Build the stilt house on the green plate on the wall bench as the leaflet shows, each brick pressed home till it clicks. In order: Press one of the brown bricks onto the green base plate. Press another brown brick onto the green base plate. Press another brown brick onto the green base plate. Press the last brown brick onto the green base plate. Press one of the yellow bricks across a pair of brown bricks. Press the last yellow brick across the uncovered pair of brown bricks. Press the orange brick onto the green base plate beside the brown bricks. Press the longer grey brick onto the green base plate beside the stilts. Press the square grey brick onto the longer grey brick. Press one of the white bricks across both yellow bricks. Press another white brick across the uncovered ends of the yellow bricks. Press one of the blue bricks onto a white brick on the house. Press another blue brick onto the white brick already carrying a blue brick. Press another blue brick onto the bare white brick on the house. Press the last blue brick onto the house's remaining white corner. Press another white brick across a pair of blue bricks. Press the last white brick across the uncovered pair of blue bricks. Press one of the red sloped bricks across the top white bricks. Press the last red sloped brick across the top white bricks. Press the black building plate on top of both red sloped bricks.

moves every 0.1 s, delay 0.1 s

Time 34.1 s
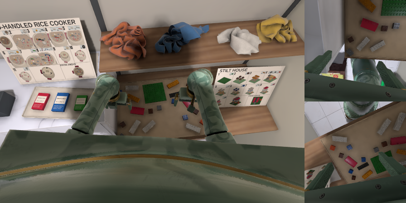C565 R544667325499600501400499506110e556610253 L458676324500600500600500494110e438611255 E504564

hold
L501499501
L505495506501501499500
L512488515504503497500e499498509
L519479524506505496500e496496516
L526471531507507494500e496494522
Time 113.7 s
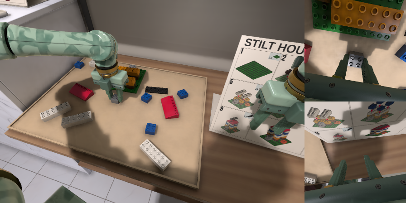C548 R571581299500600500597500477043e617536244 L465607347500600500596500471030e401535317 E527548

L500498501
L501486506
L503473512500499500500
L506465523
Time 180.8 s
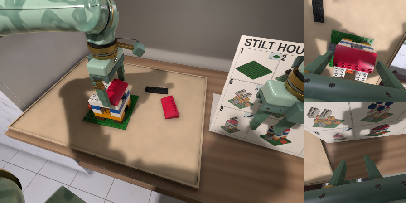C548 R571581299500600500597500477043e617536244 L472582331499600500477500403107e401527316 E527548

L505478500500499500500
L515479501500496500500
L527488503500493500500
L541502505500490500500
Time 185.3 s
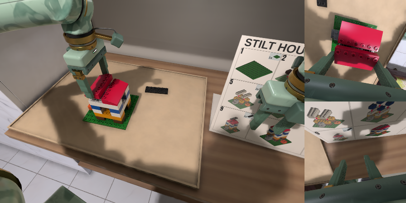C548 R571581299500600500597500477043e617536244 L459579334500600500477500403094e392530309 E527548

hold
hold
L501500500
L502501500500500501500
L503502499
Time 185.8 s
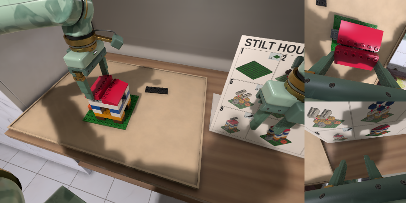C548 R571581299500600500597500477043e618536244 L459579334500600500478500403094e392530309 E527548

L503504499
L501505499
L500504499
L500504499
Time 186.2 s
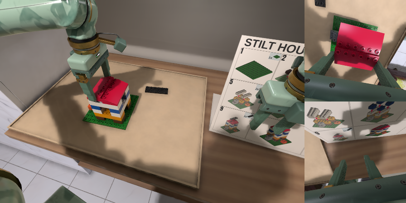C548 R571581299500600500597500477043e617536244 L460581334499600500477500403094e392530310 E527548

L500505500
L499508500499500500500
L499511500
L499514499498500500500
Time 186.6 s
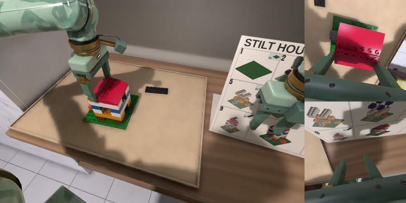C548 R571581300500600500597500477043e617537245 L460582335499600500477500403094e392531310 E527548

L499516499
L499514499
hold
hold
L499507500500500500500
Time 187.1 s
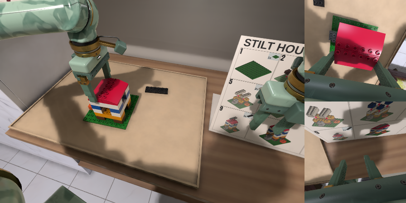C548 R571581300500600500597500477043e617537245 L460582335500600500477499403094e392531310 E527548

L500501500501500500513
L500499500
hold
hold
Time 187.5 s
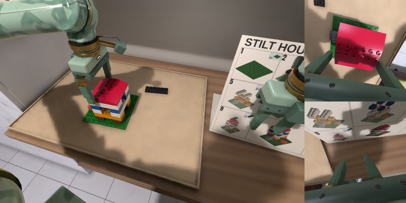C548 R571581299500600500597500477043e617536244 L460582334500600500477500403107e392531309 E527548

L500497499
L501488499500501500500
L504479498500503500500
L514476493500509500500
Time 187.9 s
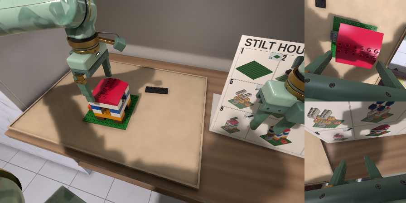C548 R571581299500600500597500477043e618536244 L461579334500600500476500403107e392530309 E527548

L525479489500517500500e520482512
L538486487500525500500
L547492487500530500500
L552501494500533500500
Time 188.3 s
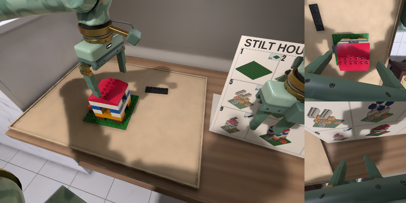C548 R571581299500600500597500477043e618537245 L474571330499600501449500414107e401524315 E527548

L553509503500534500500
L549520517500534499500
L543528530500533499500
L532535541500533499500
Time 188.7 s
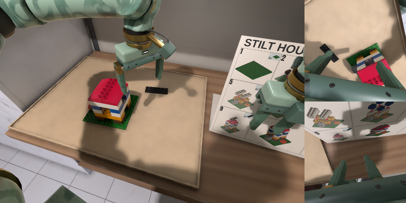C548 R571581299500600500597500477043e617537244 L498578336499600500410499455107e426527328 E527548

L523538548500534499500
L514538549501532499500
L507535545501527499500
L502529533501520499500
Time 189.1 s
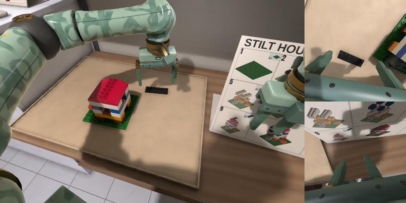C548 R571581299500600500597500477043e617537244 L505592353500600499400499497107e435539331 E527548

L499523521502512499500
L498513510502506500500
L499504503
L499500501
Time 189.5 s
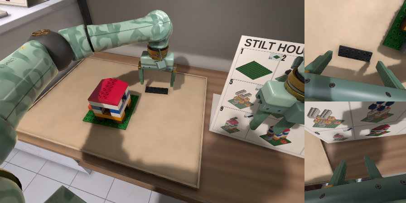C548 R571581299500600500597500477043e617537244 L505600361500600500401500513107e440547331 E527548

hold
hold
hold
L501506500
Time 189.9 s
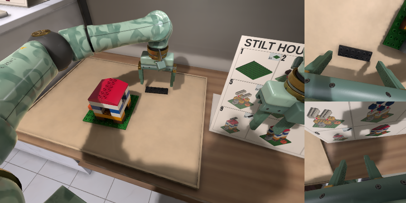C548 R571581299500600500597500477043e617537244 L505600361500600500401500513107e440547331 E527548

L501512500
L500517500
L500518499
L500513499
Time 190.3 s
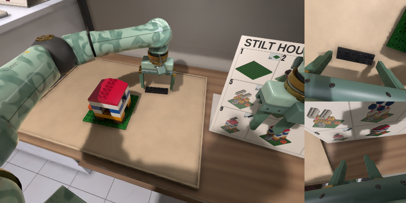C548 R571581299500600500597500477043e617537244 L506607362500600500401500513107e440551330 E527548

L500507499
hold
L500500500500500500460
L500499500500500500460
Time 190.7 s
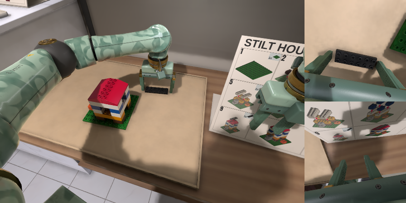C548 R571581299500600500597500477043e617537244 L506609362500600500401500513095e440552330 E527548

L499499499500500500460
L499499499500500500490
L500498499500499500490
L501487494500496500490
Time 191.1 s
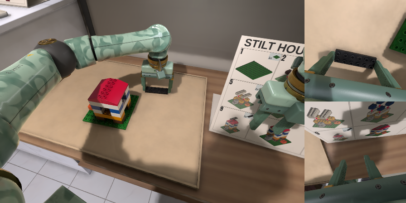C548 R571581299500600500597500477043e617537244 L506609361500600500401500512095e440552330 E527548

L501475487500492500500e493481502
L500467475500485500500
L499464464499478500500
L496462457499473500500
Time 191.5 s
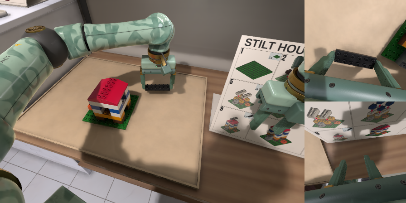C548 R571581299500600500597500477043e617536244 L506596351500600501400500491095e436542331 E527548

L491462454499470500500
L482463454499468500500
L474466459498468500500
L464471470498469501500
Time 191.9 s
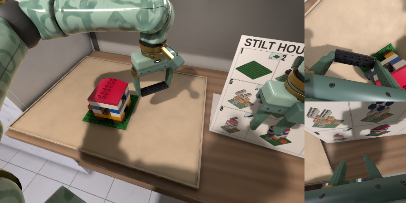C548 R571581299500600500597500477043e617536244 L500582335501600501412501452095e429531329 E527548

L457477482499469501500
L453484493499468500500
L452492501499469500500
L455499507499471501500
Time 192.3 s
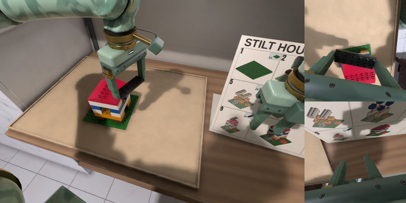C548 R571581299500600500597500477043e617536244 L482573328501600501444501417095e412523322 E527548

L461503510499474501500
L472504509499481501500
L483504506500488501500
L492503503
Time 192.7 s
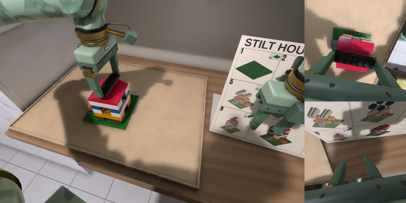C548 R571581299500600500597500477043e618536244 L467575332500600500474500403095e398526314 E527548

hold
L500500500500500500500
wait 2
L499502500
L499505500500499501500
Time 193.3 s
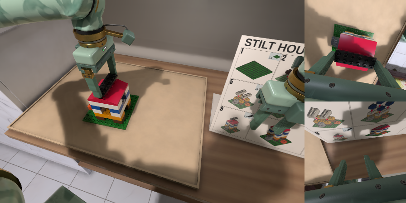C548 R571581299500600500597500477043e617536244 L466575333500600500477500403095e397526313 E527548

L499505500
L500504500
L500505499
L500506499
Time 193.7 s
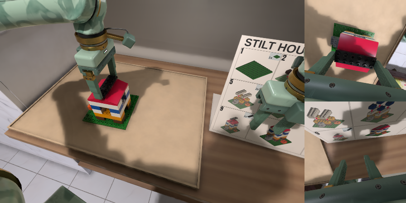C548 R571581299500600500597500477043e617536244 L466578333499600500478500403095e397527313 E527548

L499508499499500500500
L499510500
L499513500
L499516499498500500500
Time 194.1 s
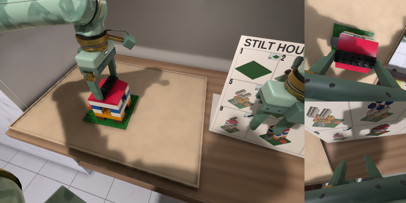C548 R571581300500600500597500477043e617537245 L466578333499600500478500403095e397528314 E527548

hold
hold
hold
L499506500500500500500
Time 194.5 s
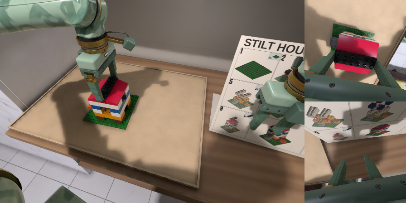C548 R571581300500600500597500477043e617537245 L466579333500600499478499403095e397528314 E527548

L499501500501500501500
L499500500
L500499500501500500513
hold
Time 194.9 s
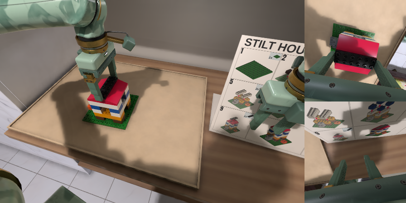C548 R571581299500600500597500477043e617536244 L466579333499600500478500403096e397528313 E527548

hold
hold
L498498500
L494489501
L487479503
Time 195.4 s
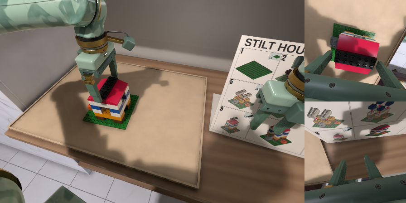C548 R571581299500600500597500477043e617536244 L466579333499600500478500403108e396528313 E527548

L475476507
L464477510
L459478511
L460480511
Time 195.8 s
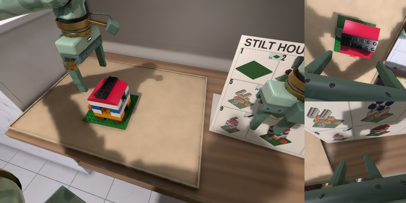C548 R571581299500600500597500477043e617536244 L456569336500600501478500403108e390528307 E527548

L470484508
L482488505
L492493503
hold
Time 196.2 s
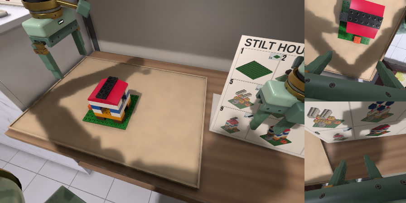C548 R571581299500600500597500477043e618536244 L442562340500600500478500403108e385530302 E527548

hold
hold
hold
hold
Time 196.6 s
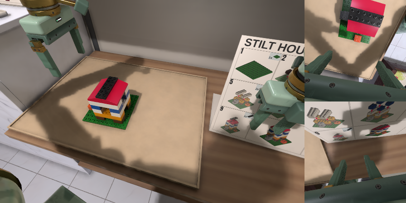C548 R571581299500600500597500477043e617536244 L442562340499600500478500403108e385530302 E527548

hold
hold
hold
L499499499
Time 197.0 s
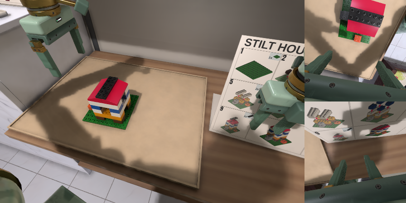C548 R571581299500600500597500477043e618536244 L442562340499600500478500403108e385530302 E527548

done
